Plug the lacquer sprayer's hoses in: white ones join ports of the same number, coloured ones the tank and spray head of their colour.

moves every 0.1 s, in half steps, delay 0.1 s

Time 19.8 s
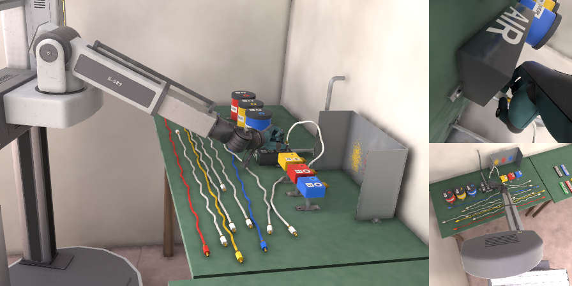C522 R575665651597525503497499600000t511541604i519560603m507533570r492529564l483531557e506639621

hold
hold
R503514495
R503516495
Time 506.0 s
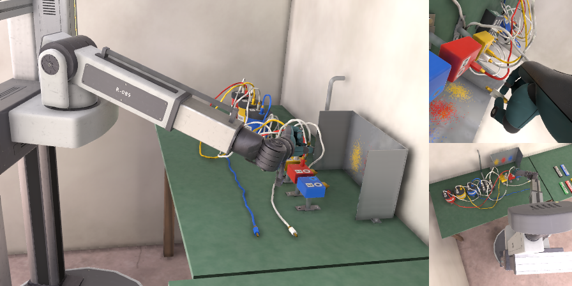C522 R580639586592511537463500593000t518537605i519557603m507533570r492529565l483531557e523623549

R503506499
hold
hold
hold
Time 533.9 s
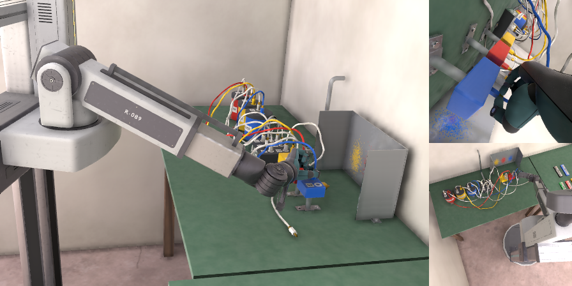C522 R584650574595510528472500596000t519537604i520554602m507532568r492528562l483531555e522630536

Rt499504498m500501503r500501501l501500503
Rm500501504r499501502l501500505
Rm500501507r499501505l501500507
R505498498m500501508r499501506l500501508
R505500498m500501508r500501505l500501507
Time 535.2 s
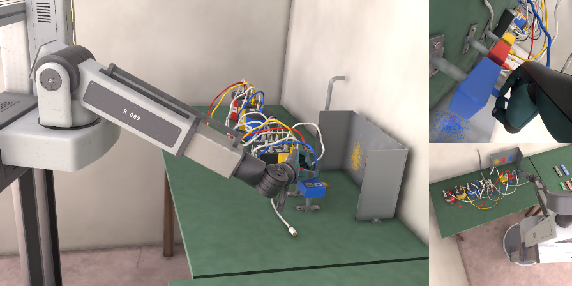C522 R584650574595510529471499596000t517539603i519556602m506534582r492530573l482531565e523632536

R502500496t501500500i500499501m500501502r500500501l500500502
Rt500494500i499506502m500501503r500501503l500500503
R498500495t499491501i498510503m500501503l500501504
R472496488t499491502i498510502m500501503r499501503l500501502
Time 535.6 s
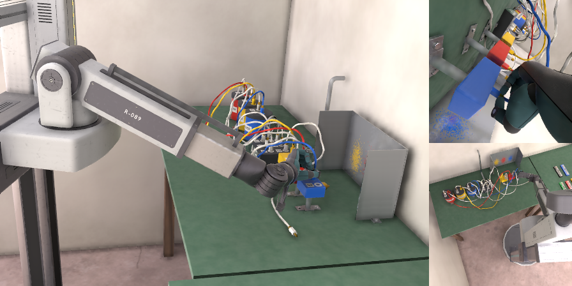C522 R584650573595510528471499596000t517534604i519561604m506535584r492531576l482531568e522631535

R443488480t500495501i499507502m500501503l500501502
R423470475t501498500i500503501m500501502l500501502
R417450474498498499500
R439424474489494495500
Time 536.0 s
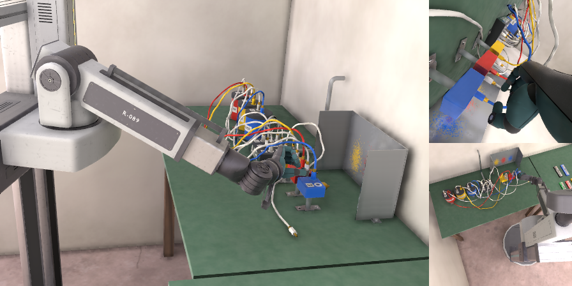C522 R568644568595510529471500596008t518529604i518567606m506536587r491531578l482532570e507625532

R464408473478488491500i500499500
R467428459457480492500
R461462444440472494500
R464488430432470502500
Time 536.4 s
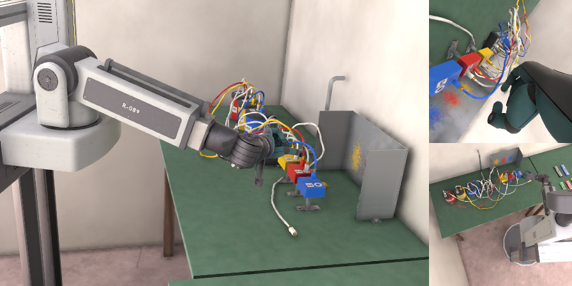C522 R559630561591515539459530586008t518528604i518567606m506536587r491532579l482532570e502604525

R472506427431470508500
R482522437434468516500
R493534452436468521500
R507544468438466525500
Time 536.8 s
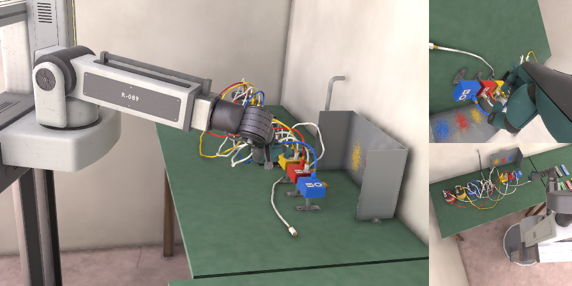C522 R554634548578544545438559551008t518528604i518567606m506536587r491532579l482532570e508591521

R517550479438464529500
R526554488439464532500
R532556494441464533500
R535562497442466536500
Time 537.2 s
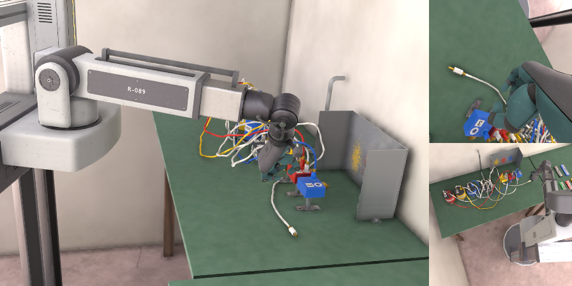C522 R557647544553576536417556504008t518528604i518567606m506536587r491532579l482532570e528589532

R535566497441468537500
R531570496441470537500
R528572494446476536500
R520566492461484529500
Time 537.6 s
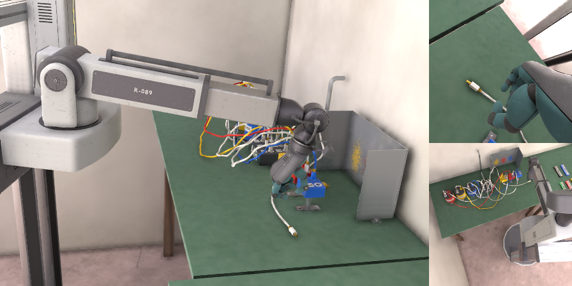C522 R562662542525597508409526467008t518528604i518567606m506536587r491532579l482532570e549602550

R512556490475490519500
R505534494
R501512498496500503500
hold
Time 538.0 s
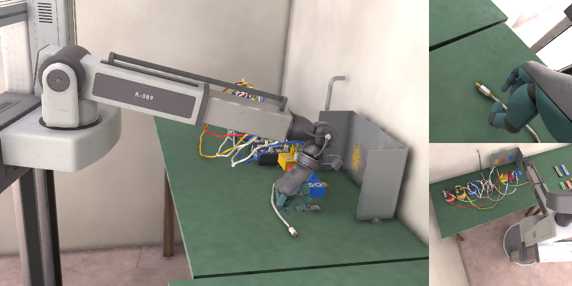C522 R563669540516599498409514461008t518528604i518567606m506536587r491532579l482532570e555611555

hold
R497518483
R496538469
R497546471
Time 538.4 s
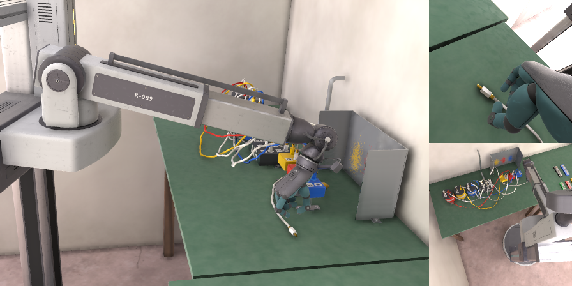C522 R563675536516599498409514461008t518528604i518567606m506536587r491532579l482532570e555614552

R498544481
R500536491
R499526497
hold
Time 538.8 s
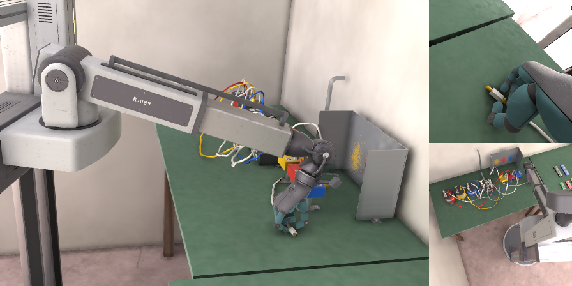C522 R562681535516599497409514461007t518528604i518566605m506536587r491532579l482532570e554621550

R501506498
Ri499502501
R503504499
Rt500502500i500500501
Rt500505500i500496501
Ri500496500
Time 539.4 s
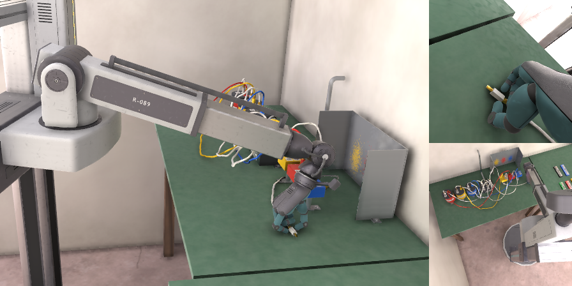C522 R562681535516599497409514461003t518531604i518563604m506536587r491532579l482532570e554621550

Rt500504499i500496500
Ri501496500
Rt500502500i501496500
Rt500499499i500499500m500500499
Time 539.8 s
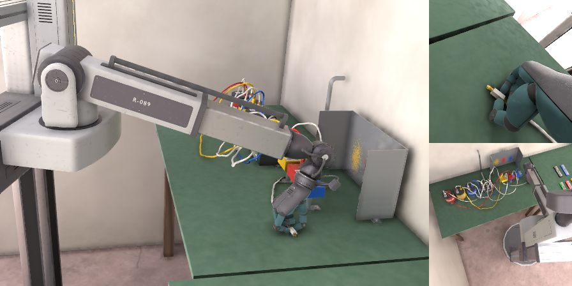C522 R562682535516599497409514461000t518533604i519559604m506536587r491532579l482532570e554621550

Rt500502498i500498499m500499497r501499496l501499498
R503500499m500498496l501499496
R501492498t500505498i500496498m500498496r500499496
R501484498i501496498m500498496r500499496l501500497
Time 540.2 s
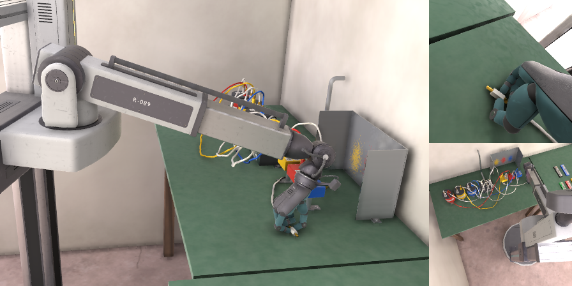C522 R562681535516599497409514461000t518535603i519559604m506535583r492531575l482531567e554621550

R501478498i501496498m500499496r500499496l501500498
R501474498t501504499i501495498m500499496r500499496l501500497
R500470500t501505498i501494497m500499496r500499496l501500497
R500468500t501506497i501493497m500499496r500499496l501500497
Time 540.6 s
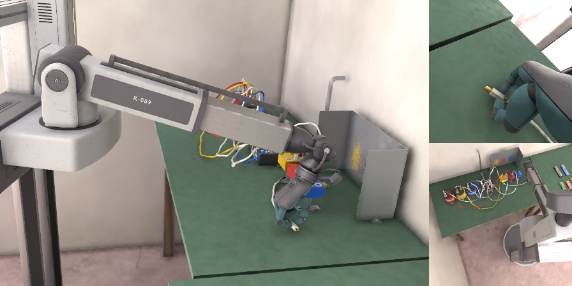C522 R562675535516599498409514461000t518535604i519557603m507533578r492529571l483531562e554616550

R501478498t500508496i501493497m500499496r500499496l501500497
hold
Rt500509495i501492496m500500496r500500496l501500498
hold
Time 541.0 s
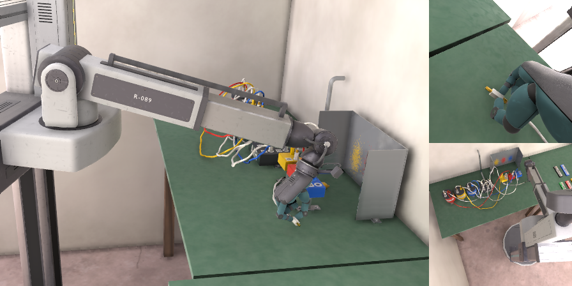C522 R563673535516599498409514461000t518536605i519557604m507533573r492529567l483531559e554614550

Rt501509494m500500497r500500496l500500498
hold
R499484497507506495500t501512492i502490494
R497454496522514484500t501513491i502490493m500500501r500501499l501500501
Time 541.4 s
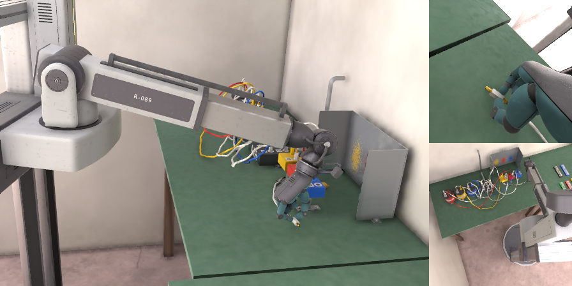C522 R563671535518598499408516463000t518536605i519557604m507533571r492529565l483531557e554612549

R497434496532518476500i502489493l501500502
R499430497539522471500t501514490i500489492
R500438500542524470500i499489492
R501442503544526471500t502515490i500488492l501500501
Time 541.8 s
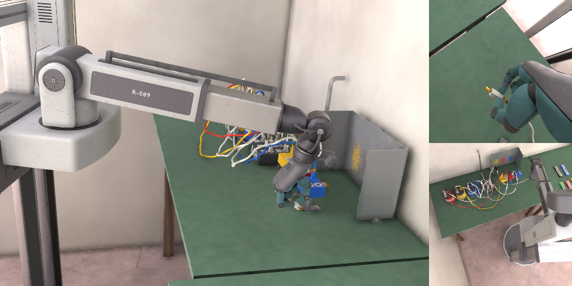C522 R563657536538590520410541485000t518536605i521556603m507533572r492529565l483531558e543597536

R503446504543526472500t502516489m500500499
R504448506543524472500
R504452509545524473500t502517488i502487491r499500498l501500500
R506452510547526474500
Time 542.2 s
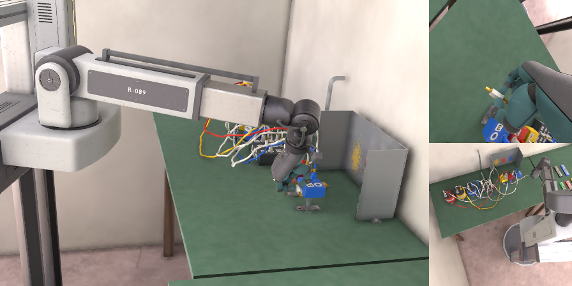C522 R564644538563568538422559523000t518536605i520556603m507533572r492529565l483531558e532590523

R509456513547526477500
R512458520547524479500m500500498r500500498l500500499
R517464529548524480500
R522470536551524483500
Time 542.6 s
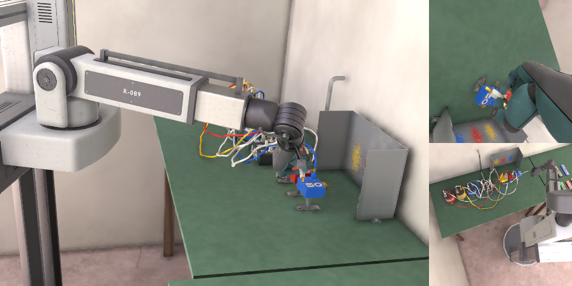C522 R567635543577546544437557552000t518536605i520556603m507533570r492529564l483531557e523591516

R528478543554522487500
R532486548553520489500
R534492553554520491500
R537496559555518497500
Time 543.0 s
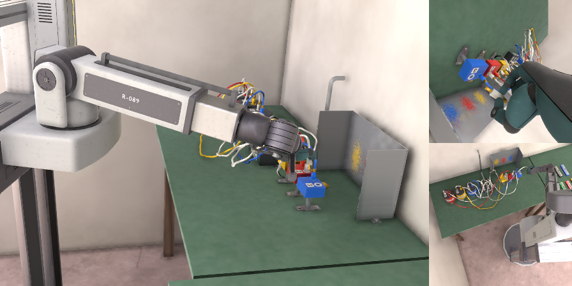C522 R574630553587522543452535580000t518536605i520556603m507533570r492529564l483531557e521601518

R539512556554518500500
R541538543551518506500
R537554532539514506500
R533554519520508505500t503517487
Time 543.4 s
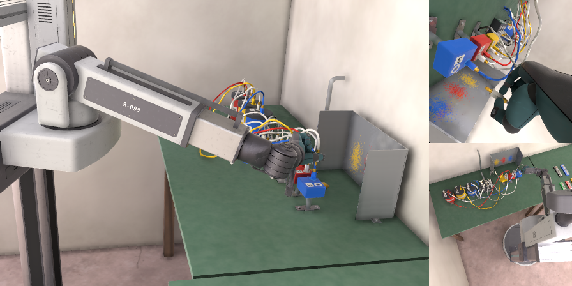C522 R583636563592510537462503593000t518536605i520556603m507533570r492529564l483531557e524618524

R522540509507502504500
hold
hold
hold
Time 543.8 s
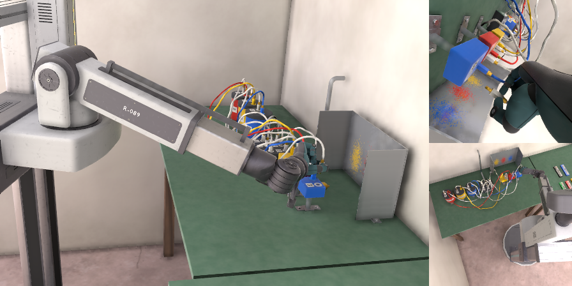C522 R585641564592510537463500593000t519536605i520556603m507533570r492529564l483531557e527623525

hold
hold
hold
R502514496
R503528495
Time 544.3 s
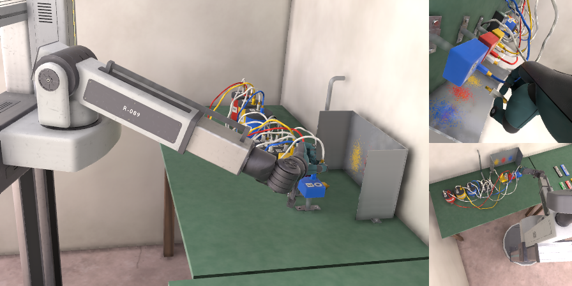C522 R585642564592511537463500593000t519536605i520556603m507533570r492529564l483531557e527624525

R502528496
R500522500
R500520500
R500518500
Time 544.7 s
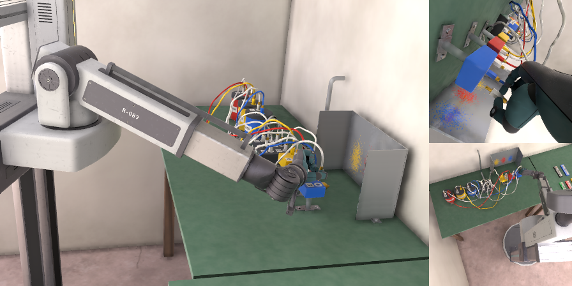C522 R585647564592510537463500593000t519536605i520556603m507533570r492529564l483531557e527629525

R500514500
R502510501
R503508499
R501508498t501517486i502488492
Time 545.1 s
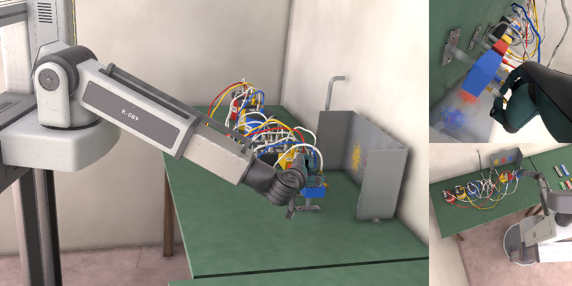C522 R585650564592511537463500593000t519536605i520556603m507533570r492529564l483531557e528631525

R500506500
R499506502
R499506502
hold
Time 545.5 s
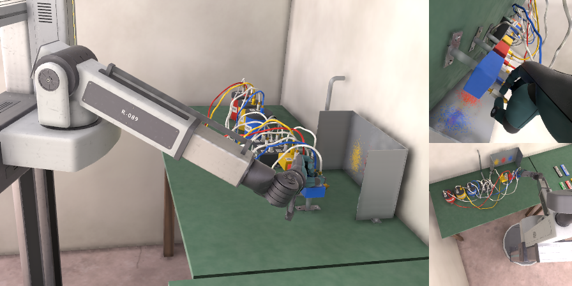C522 R585651564592511537463500593000t518537605i520557604m507533570r492529564l483531557e527631525

hold
R500504500t503520483i503484489m500500501l501500501
R501506498t505528473i506476480
R504512497t506530468i507474475
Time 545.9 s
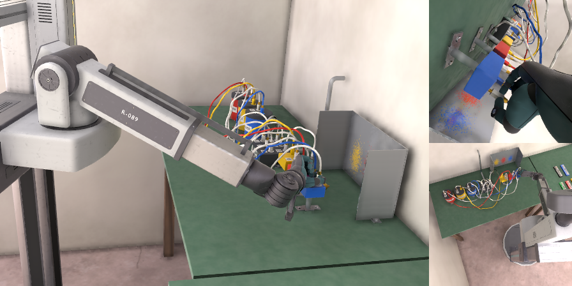C522 R585651564592511537463500593000t518537605i519557604m507533570r492529564l483531557e527632525

R506516496t506532467i507473474
R506518496
R506522496m500500499
R506524496
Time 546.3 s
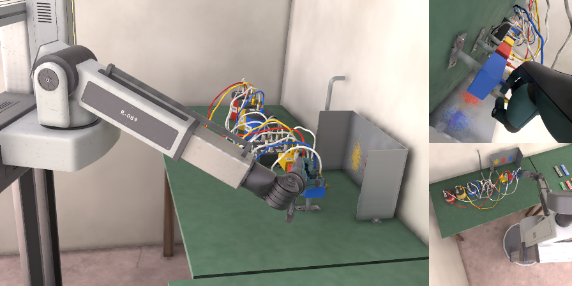C522 R585653564592510537463499593000t516539605i519558604m507533570r492529564l483531557e528634525

R505524498t507530471i508472471l501500500
R505518498
R505516498
hold
hold
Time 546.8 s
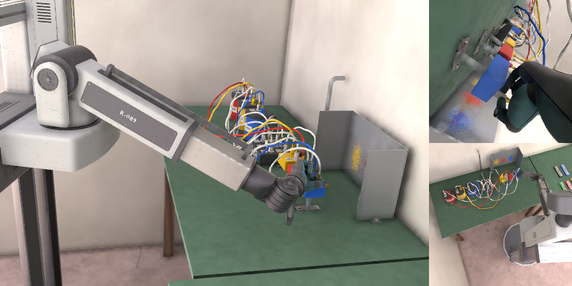C522 R585654564592511537463499593000t514540604i519559603m507533570r492529564l483531557e528635524

R503508499t508526475i507472475r499500498
R502500501t507523480i506475480m500499499l500500499
R502492501t506519484i505478484m500499498r500499497l500500498
R504484502t505515488i504481488r500499497
R506478501t503512491i503486492m500499498l501500498
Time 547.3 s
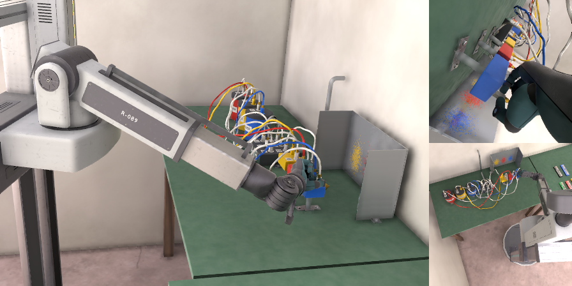C522 R585653564592511537463500593000t518538605i519557603m507532568r492528562l482531555e528633525

R508476502t500508495i501491496m500500499l501500499
R508480502t498506496i501493497m500500501r499500500l501500501
Rt498505496i501494498m500501502r499501501
Rl501500503
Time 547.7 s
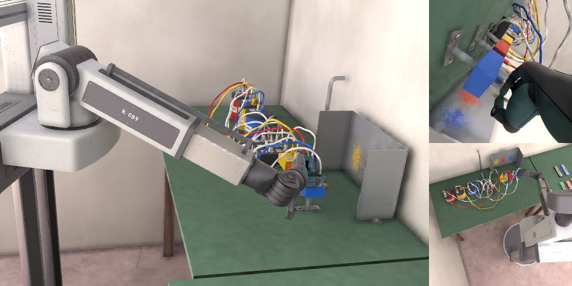C522 R586650565592511537463500593000t518538604i520555602m507531568r492528562l483531554e528631525

Rt499504498i500497499m500501503r500501502l501500503
Rm500501505r500501503l501500505
Rm500501507r500501505l501500507
Rm500501508r499501506l500501507
R505502498m500501507r499501505l500501506
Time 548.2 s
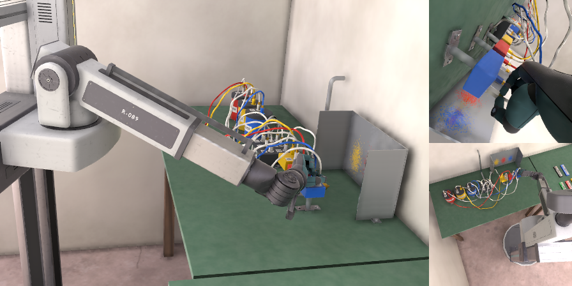C522 R586650565592511537463500593000t518538604i520555602m507533575r492529568l483530560e528631525

R508506497m500501505r499500503l500501505
R508510497t500504498r500500502
R511512496m499501502
R510514498
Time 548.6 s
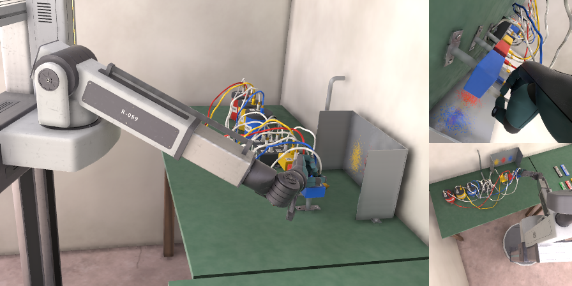C522 R586650565592510537463500593000t517538604i519555602m507534580r492530573l482531565e529632525

hold
hold
hold
R506506496t501502499i500497500m500500501r500500501l501500502
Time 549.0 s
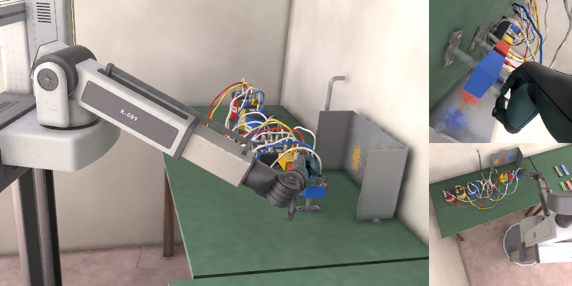C522 R586651565592511537463499593000t517538604i519556602m506534581r492530573l482531565e529632525

R502500496t501497501i500502501m500501503r500501502l500501502
R502500496501500498500t500492501i499509503r500501503l500501502
R500500496t499491501i498510503m500501503r500501503l500501502
R479494487t500493500i498510502m500501503l500501502
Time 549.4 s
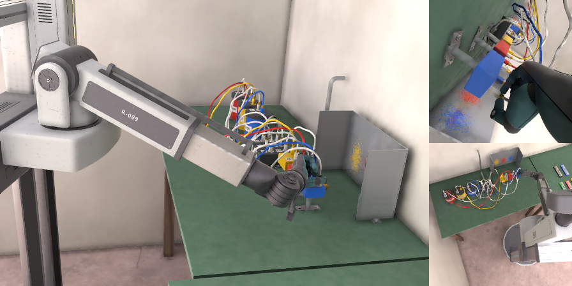C522 R586650564592510537463499593002t517532604i518563605m506535584r492531577l482532568e528632525

R454484479l500500503
R442464477i500502500
R446444477i500499500
R462426483
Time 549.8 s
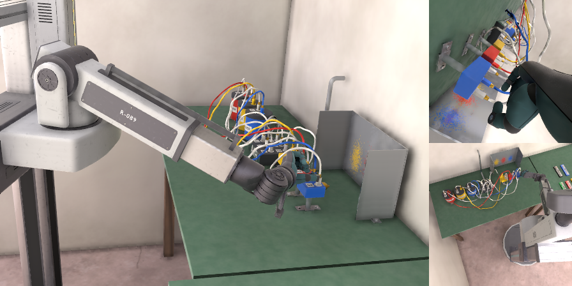C522 R575643560592510537463499593008t517528604i518568605m506536587r492531578l482532570e517625521

R477414488
R482408491
R482410491499500497500
R480416490496498494500
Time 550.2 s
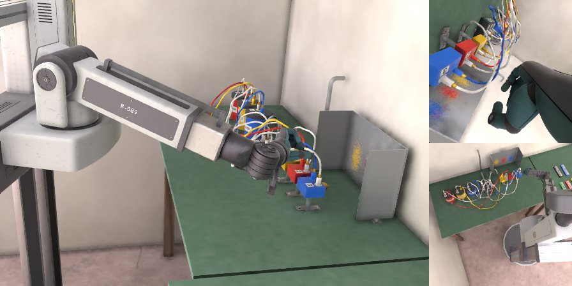C522 R570624558592510537463500593008t517528604i518567605m506536587r492531578l482532570e511608520

R479424489495498488500
R480436490495500488500
R484448492496500491500
R493472496498498495500
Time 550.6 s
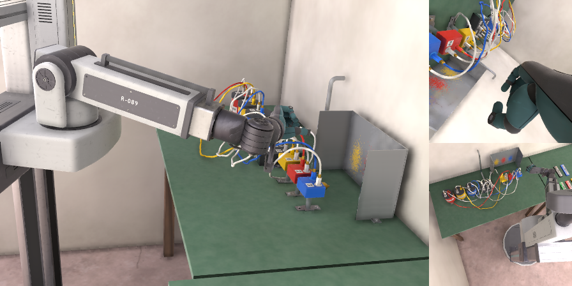C522 R565608556593505537462507592008t517528604i518567605m506536587r492531578l482532570e506596519

R499492497
R503500499501500498500
hold
hold
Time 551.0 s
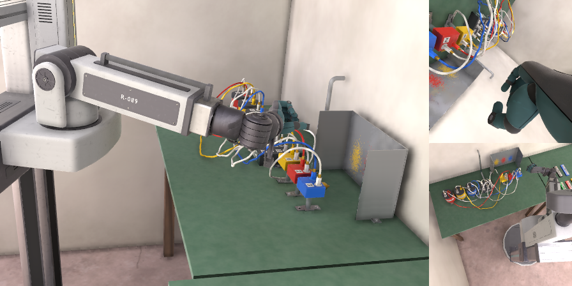C522 R565608556593504538462507592008t517528604i518567605m506536587r492531578l482532570e506596519

hold
hold
hold
hold
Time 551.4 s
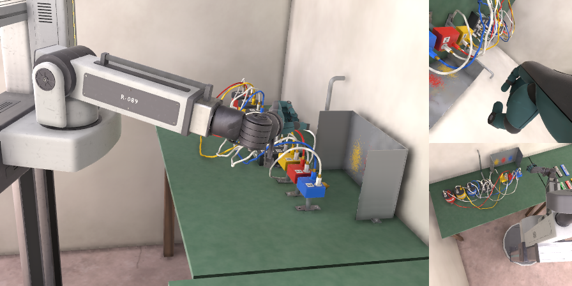C522 R565608556593504538462507592008t517528604i518567605m506536587r492531578l482532570e506596519

hold
hold
hold
